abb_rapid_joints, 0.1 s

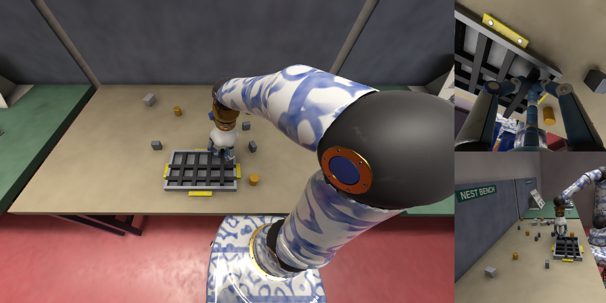R joints -30 1 -3 120 5 60 114, 349 164 913, -5 5 -100, 0 -100 -5, 8, tips 0 -16 147, 6 8 143, -5 8 143. Torso joints 403. Base. Head 0 55. Camera 12 151 1416, 57 0 -82, 0 -100 0
MoveAbsJ [-30.1,0.7,-3.5,120.4,4.7,60.1,114.4], vmax, fine, tool0;
g_MoveTo 8.0;
Set_thumb [0.0,-15.9,146.6];
Set_index [6.1,8.3,143.3];
Set_middle [-5.2,8.3,143.1];
Set_torso [402.6];
Set_base [0.0,0.0,0.0];
Set_head [0.0,55.1];

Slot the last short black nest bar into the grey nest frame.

MoveAbsJ [-29.7,1.3,-3.8,119.9,5.3,60.1,113.6], vmax, fine, tool0;
g_MoveTo 0.0;
Set_thumb [0.0,6.4,134.1];
Set_index [-9.6,-5.2,130.4];
Set_middle [9.5,-5.2,130.2];
Set_head [-0.1,55.0];
